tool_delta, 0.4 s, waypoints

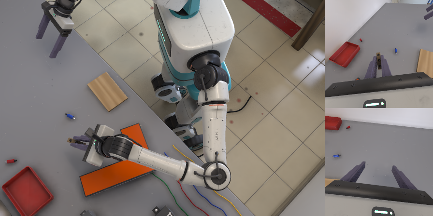R -463 1089 694, -54 74 -40, -60 0 80, 102. L -305 1096 294, -71 65 25, 31 -3 95, 15. Base. Camera 1222, 0 93 36, 100 0 0

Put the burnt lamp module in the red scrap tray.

R500500500 L549364565537489466485 B500500500
